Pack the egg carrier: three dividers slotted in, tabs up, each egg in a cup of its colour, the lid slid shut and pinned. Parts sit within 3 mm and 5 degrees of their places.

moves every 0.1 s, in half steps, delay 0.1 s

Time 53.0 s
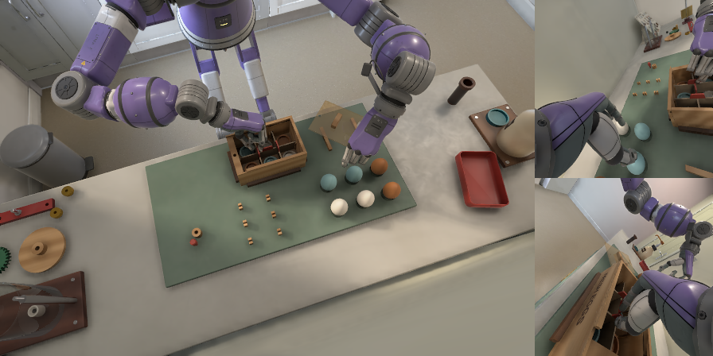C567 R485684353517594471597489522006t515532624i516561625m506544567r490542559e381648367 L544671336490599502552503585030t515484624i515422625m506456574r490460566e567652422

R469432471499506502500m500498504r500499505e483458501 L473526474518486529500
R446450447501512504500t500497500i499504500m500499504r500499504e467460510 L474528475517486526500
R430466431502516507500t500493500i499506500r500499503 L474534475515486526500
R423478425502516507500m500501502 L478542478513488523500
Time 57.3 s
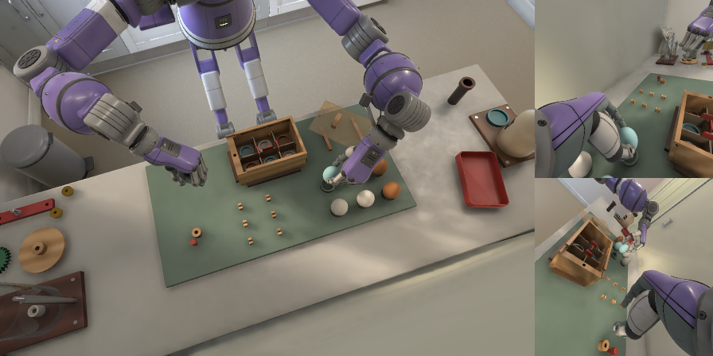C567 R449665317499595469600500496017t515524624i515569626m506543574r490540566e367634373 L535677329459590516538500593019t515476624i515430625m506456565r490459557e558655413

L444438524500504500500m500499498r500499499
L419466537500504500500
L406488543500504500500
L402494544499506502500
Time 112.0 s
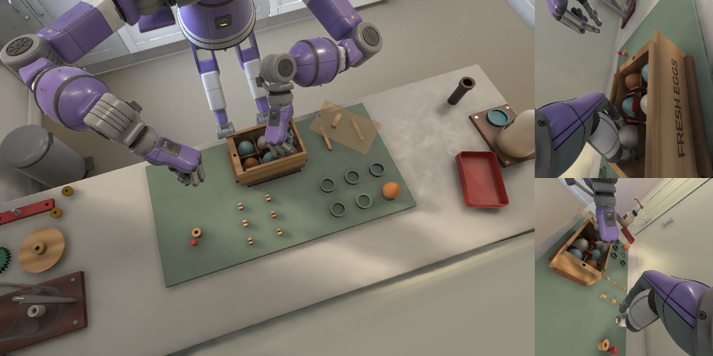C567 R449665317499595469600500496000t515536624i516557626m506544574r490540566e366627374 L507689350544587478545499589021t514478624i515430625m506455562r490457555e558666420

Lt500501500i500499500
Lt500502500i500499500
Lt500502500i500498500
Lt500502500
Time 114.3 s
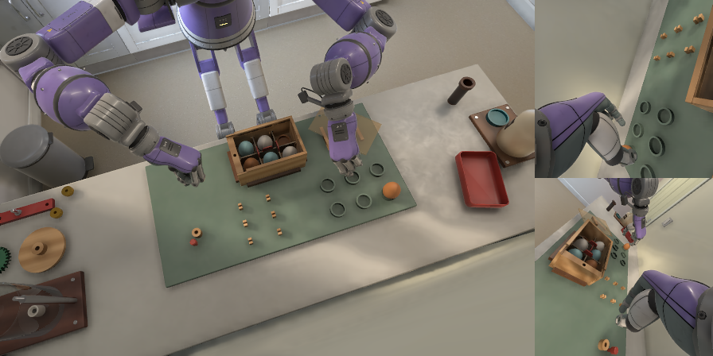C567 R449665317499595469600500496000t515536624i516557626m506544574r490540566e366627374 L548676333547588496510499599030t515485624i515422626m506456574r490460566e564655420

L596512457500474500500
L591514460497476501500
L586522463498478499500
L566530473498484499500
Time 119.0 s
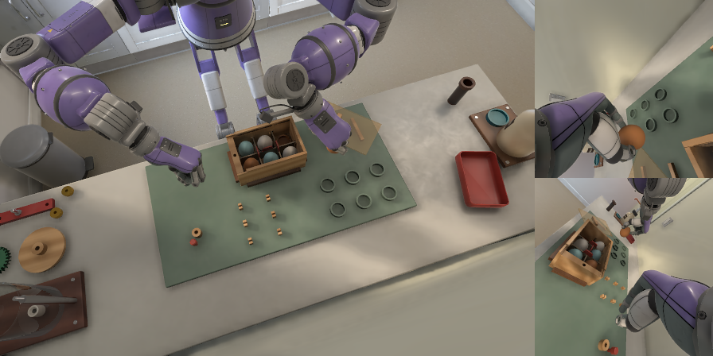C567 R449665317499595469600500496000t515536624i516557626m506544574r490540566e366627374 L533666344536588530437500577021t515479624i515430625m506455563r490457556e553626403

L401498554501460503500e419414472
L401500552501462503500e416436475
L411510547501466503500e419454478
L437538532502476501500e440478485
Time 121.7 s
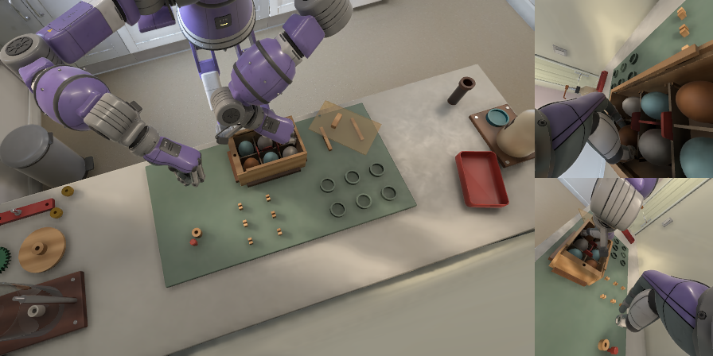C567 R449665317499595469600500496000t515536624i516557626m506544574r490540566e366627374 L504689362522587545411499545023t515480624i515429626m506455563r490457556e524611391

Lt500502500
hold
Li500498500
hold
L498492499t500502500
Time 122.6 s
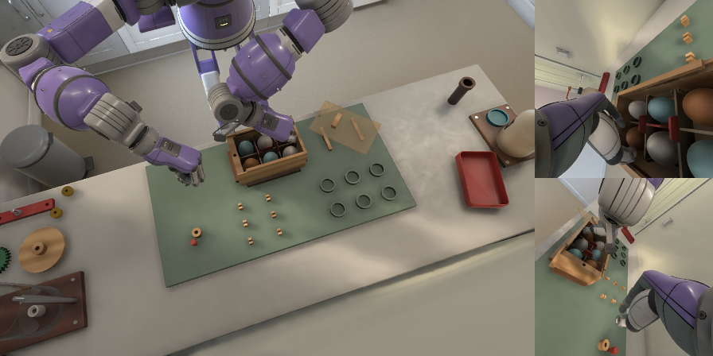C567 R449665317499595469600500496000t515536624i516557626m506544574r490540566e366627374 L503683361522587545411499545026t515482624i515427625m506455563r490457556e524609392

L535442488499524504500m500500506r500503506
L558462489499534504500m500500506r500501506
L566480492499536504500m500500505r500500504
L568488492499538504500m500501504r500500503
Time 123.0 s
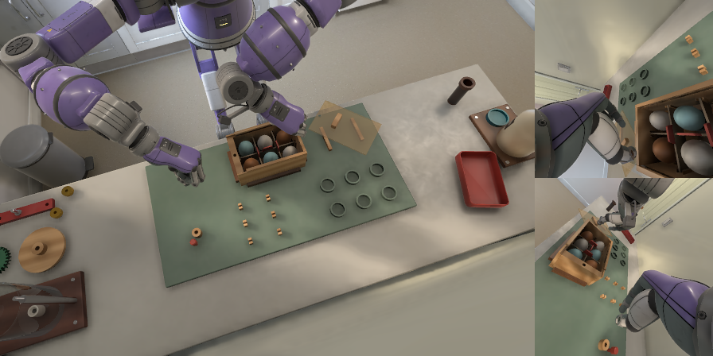C567 R449665317499595469600500496000t515536624i516557626m506544574r490540566e366626374 L512672358528588539421498561025t516481624i515426625m506456570r490460563e531599397

L570492493498540506500m500500503r500500502
L570492493498540506500e573486553
L570492493498538506500m500500501e574494558
L568490492498538506500e580516559
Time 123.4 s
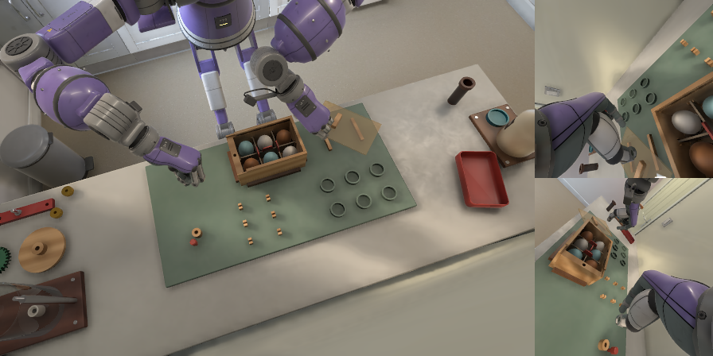C567 R449665317499595469600500496000t515536624i516557626m506544574r490540566e366626374 L527670356534589529442496581025t516481624i515426625m506456574r490460566e547596408

L570490493498540506500e582524566
L570492493498540506500e572522570
L571492494498538506500e571534573
L571492496499538504500e566540576
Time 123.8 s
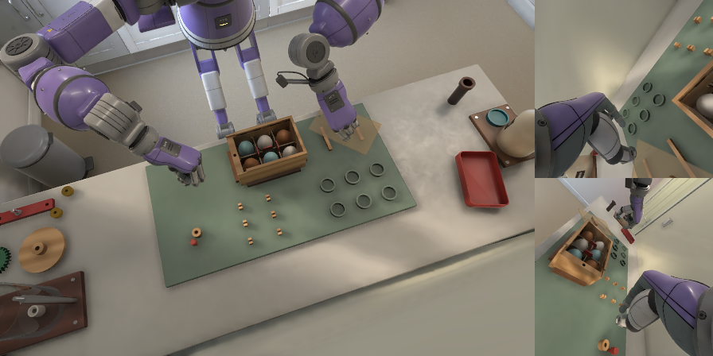C567 R449665317499595469600500496000t515536624i516557626m506544574r490540566e366626374 L542668354537591518469495595025t516481624i515426625m506457574r490460566e564600422

L571490494497538503500
L571490494496540505500
L570490493498540506500
L571492494498540506500
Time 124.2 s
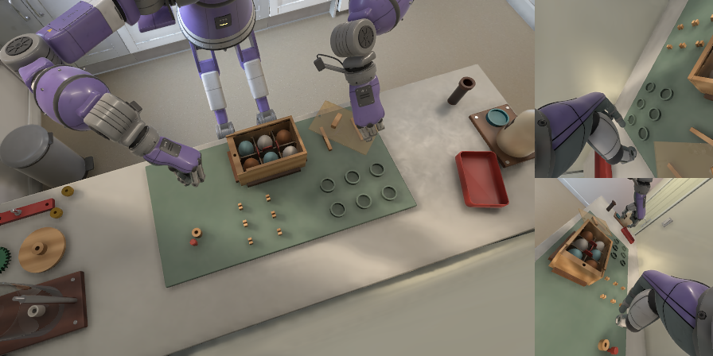C567 R449665317499595469600500496000t515536624i516557626m506544574r490540566e366627374 L557666353537593505497496600025t516481624i515426625m506457574r490460566e575607437

L571492494498540506500
L571492494499540504500
L574492492499540504500
L570492493498538506500e506512514
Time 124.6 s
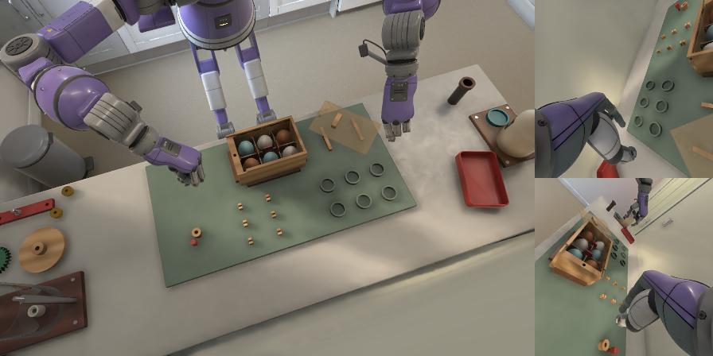C567 R449665317499595469600500496000t515536624i516557626m506544574r490540566e366627374 L573664351533594494527497596025t516481624i515426625m506457574r490460566e580613448

L568492492499538504500
L559492494499532504500
L541496496499524502500
L521498499498514499500
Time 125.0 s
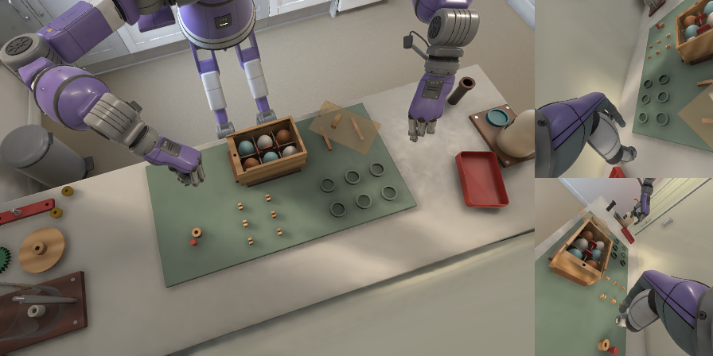C567 R449665317499595469600500496000t515536624i516557626m506544574r490540566e366626374 L586663349527595485549500587025t516481624i515426625m506457574r490460566e581616449

L509498499498506499500
hold
hold
hold
hold
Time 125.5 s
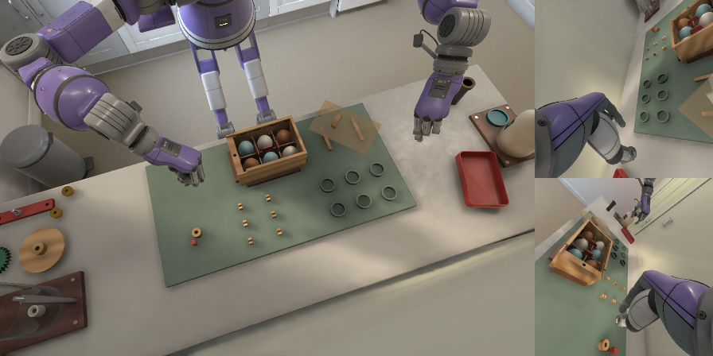C567 R449665317499595469600500496000t515536624i516557626m506544574r490540566e366626374 L588662349526595483553500585025t516481624i515426625m506457574r490460566e581617449

R514504509502502501500
R533508521503508499500
R557516537504514499500
R578520551507518498500
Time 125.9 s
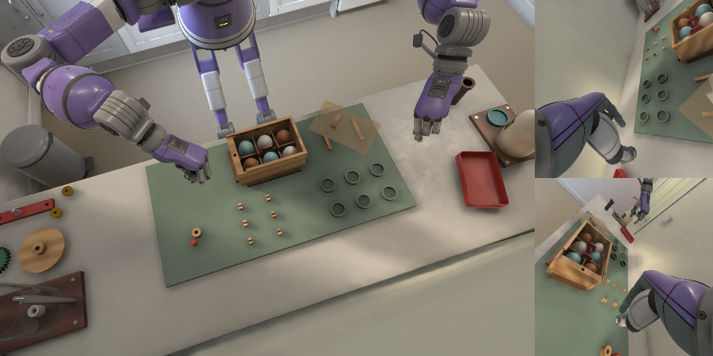C567 R453666321498596470600500492000t515536624i516557626m506544574r490540566e367626373 L588662349526595483553500585025t516481624i515426625m506457574r490460566e581617449

R588522558509522499500e545494470
R592526561509524499500e555492467
R585532557507522498500e559500468
R576540550507518498500e560510471
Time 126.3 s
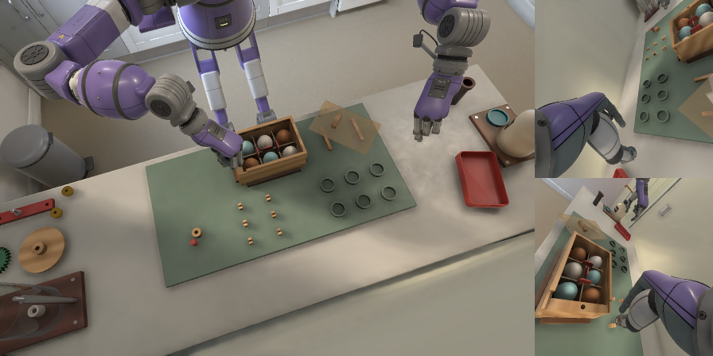C567 R472672333494597477597500476000t515536624i516557626m506544574r490540566e377626367 L588662349526595483553500585025t516481624i515426625m506457574r490460566e581617449

R547546530505512497500
R517550512
R503544503
R499530502
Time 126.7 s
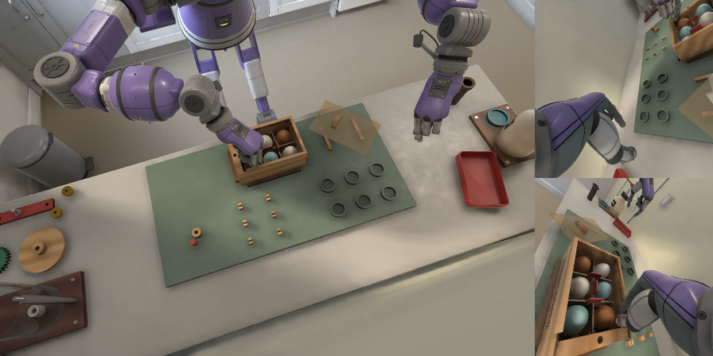C567 R480682339493598480595500469000t515536624i516557626m506544574r490540566e386629363 L588662349526595483553500585025t516481624i515426625m506457574r490460566e581617449

R499518502
R500508500
R500504500
hold
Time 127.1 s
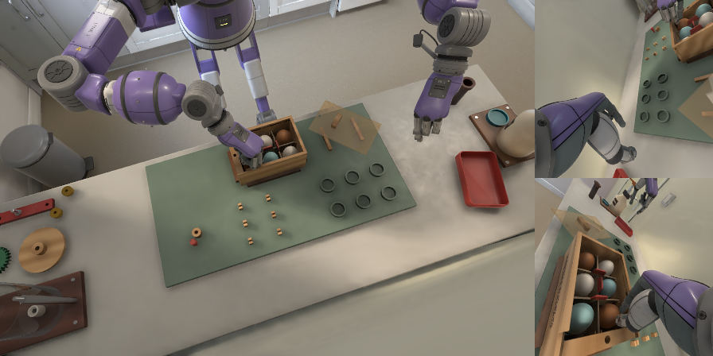C567 R481685339494598480595500469000t515536624i516556626m506544574r490540566e386632363 L588662349526595483553500585025t516481624i515426625m506457574r490460566e581617449

R501502503
Ri500501499
R501500503t500501500
R501500503
R501500503
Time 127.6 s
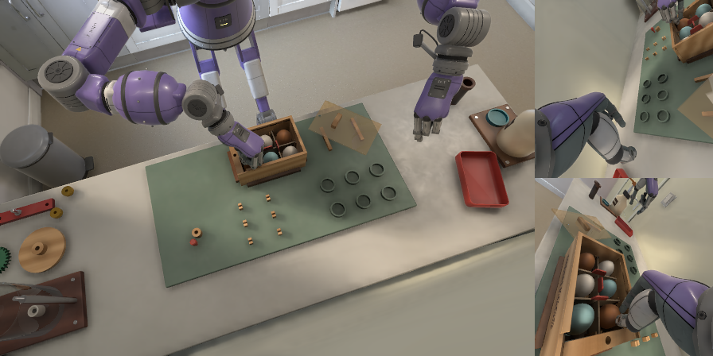C567 R481685339494598480595500469000t515536624i516557625m506544575r490540566e386632362 L588662349526595483553500585025t516481624i515426625m506457574r490460566e581617449

R501498503t501504499i500499500m500500499r500500499
R500490500t501505498i500497499m500500497r500500497
R499476497t501504499
R492452493t500497501i500501501m500500501r500500501
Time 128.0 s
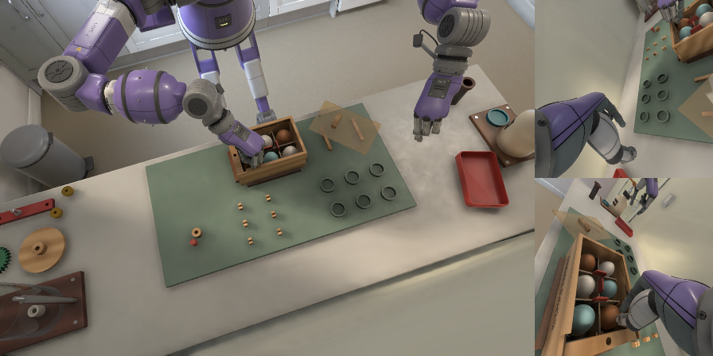C567 R481684340494598480595500469000t515540624i516556625m506544573r490540565e386631362 L588662349526595483553500585025t516481624i515426625m506457574r490460566e581617449

R481436488498496499500m500500502e480464508
R455444469496488501500
R429462452495482503500
R413472443493480502500
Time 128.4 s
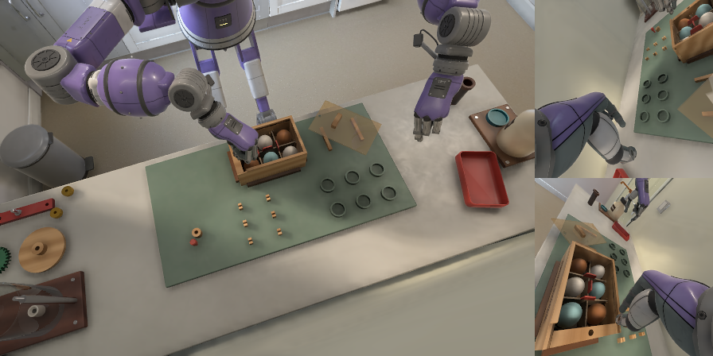C567 R476673336494597478596500473000t515537624i516557626m506544574r490540566e382626364 L588662349526595483553500585025t516481624i515426625m506457574r490460566e581617449

R412476440491478501500
R417478444493478502500
R422480448493480502500
R441484460493486502500
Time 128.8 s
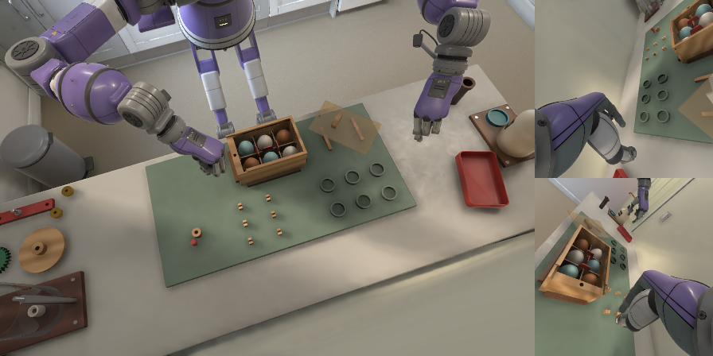C567 R458667324497596472599499488000t515537625i516557626m506544574r490540566e370626371 L588662349526595483553500585025t516481624i515426625m506457574r490460566e581617449

R464490476496492501500e486494510
R483496488499496502500
R494498494499498502500
hold
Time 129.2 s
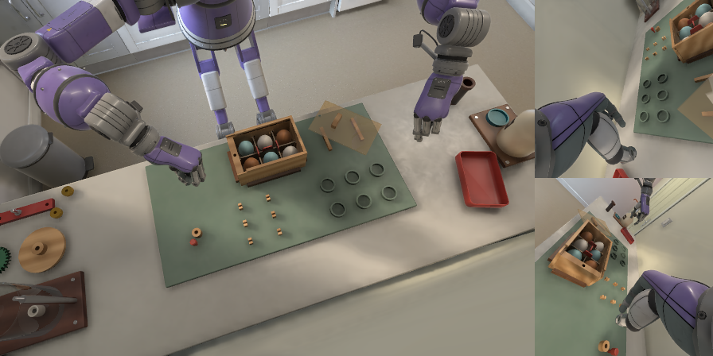C567 R449665318499595469600500496000t515537625i516557626m506544574r490540566e366626374 L588662349526595483553500585025t516481624i515426625m506457574r490460566e581617449

hold
hold
R510502507500494500500
R523504514498488499500
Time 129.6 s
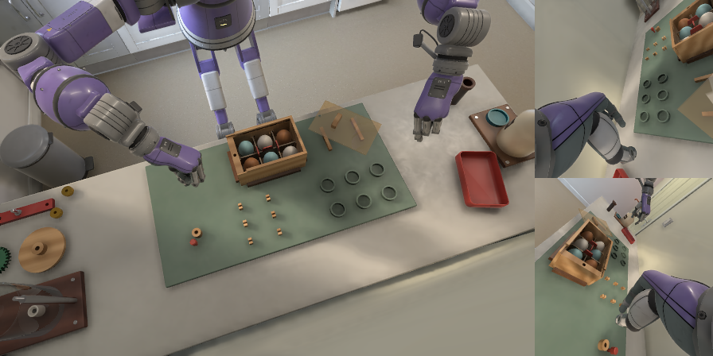C567 R449665317499595469600500497000t515537625i516557626m506544574r490540566e366626374 L588662349526595483553500585025t516481624i515426625m506457574r490460566e581617449

R541506522498480499500
R556508529498470499500
R565510534497466497500
R568510537497464497500
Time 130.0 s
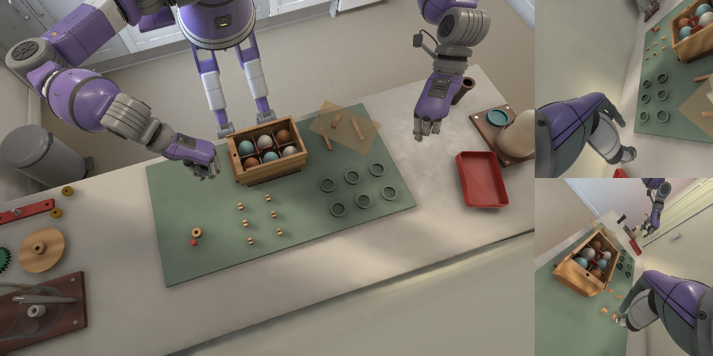C567 R459666323505595468599500515000t515537625i516557626m506544574r490540566e370627371 L588662349526595483553500585025t516481624i515426625m506457574r490460566e581617449

R568510537498464499500e542504476
R569510535496462499500e548504474
R571510535497462497500e550510476
R570512537497462497500e556512476
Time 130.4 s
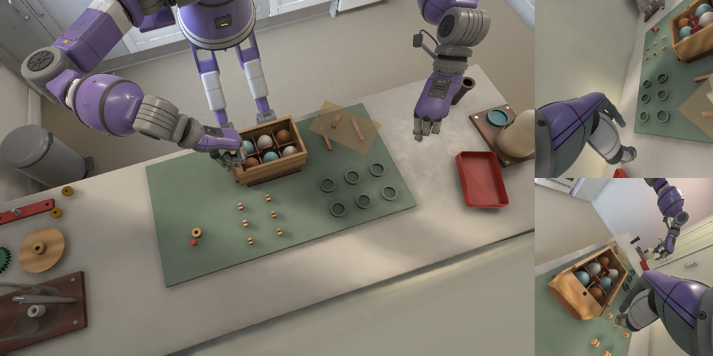C567 R474669330515594468591499541000t515537625i516557626m506544574r490540566e379628366 L588662349526595483553500585025t516481624i515426625m506457574r490460566e581617449

R570512537497462497500e555512478
R567512534498464499500
R569510535498464499500 L500500500
R571508535497462497500
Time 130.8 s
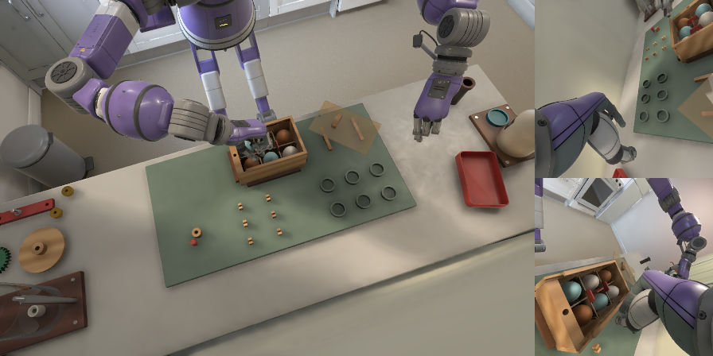C567 R489671338525593472576499564000t515537625i516557626m506544574r490540566e391631361 L588662349526595483553500585025t516481624i515426625m506457574r490460566e581617449

R571512535497462497500
R569512535496464499500e572508492
R564520531496468499500e566508496
R554530528496472499500e561516499
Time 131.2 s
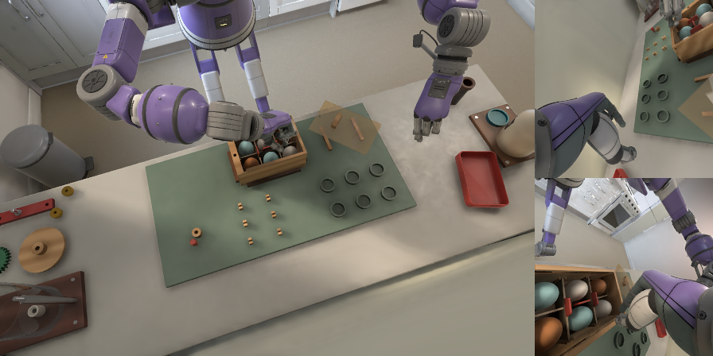C567 R505673346533592478556500583000t515537625i516557626m506544574r490540566e407634358 L588662349526595483553500585025t516481624i515426625m506457574r490460566e581617449

R531544516498484499500e537524502
R509546505500494500500e514524502
R500538500e501520503
R499528502e497514501
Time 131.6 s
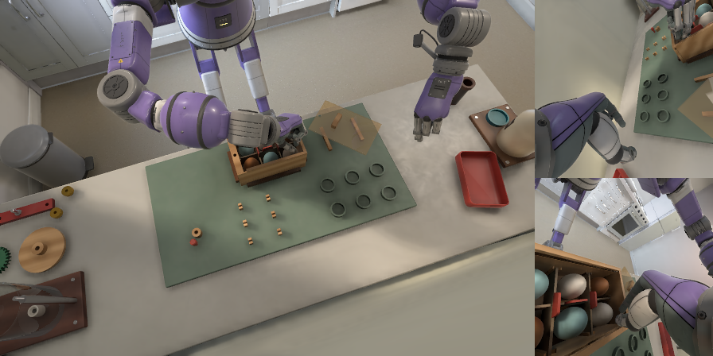C567 R510682349535592481547500588000t515537625i516557626m506544574r490540566e416638358 L588662349526595483553500585025t516481624i515426625m506457574r490460566e581617449

R500516500
R497510501
hold
hold
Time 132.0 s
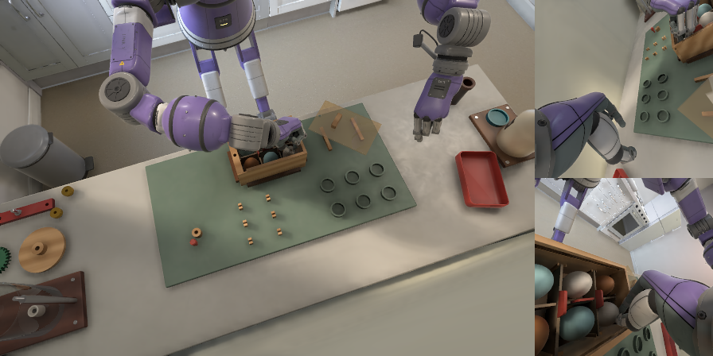C567 R510685349536591481547500588000t514537625i516557626m506544574r490540566e415640358 L588662349526595483553500585025t516481624i515426625m506457574r490460566e581617449

R498500499
R497500501t501500500
R496500501
R496500501
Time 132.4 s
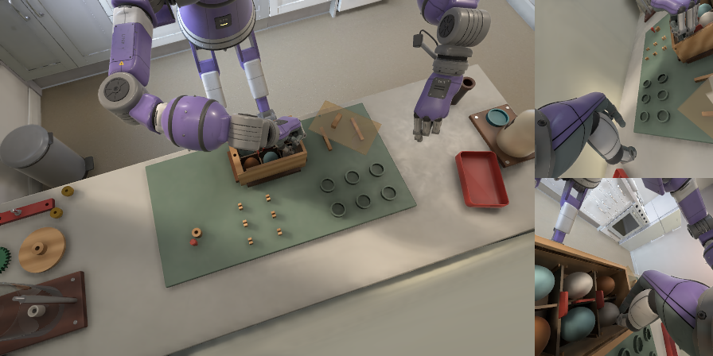C567 R510685349536591481547500588000t514537624i516557626m506544574r490540566e415640358 L588662349526595483553500585025t516481624i515426625m506457574r490460566e581617449

hold
R500500500t502500500
R500490500
R501474498
